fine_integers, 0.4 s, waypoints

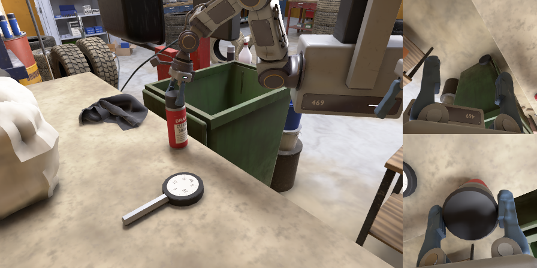R 91 -530 187, 22 -27 -94, -77 -63 0, 67. L 369 -10 305, 0 0 -100, 0 -100 0, 72. Base. Camera 854 -291 527, -84 -17 -52, -18 98 -2
9117,-53012,18735,26676,-12638,4725,6748,36856,-968,30493,31405,-14,11,7200,0,0,0

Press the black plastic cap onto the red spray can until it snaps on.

9128,-53008,18936,26673,-12646,4687,6166,36821,-835,30537,31420,-14,10,7200,-8,28,0
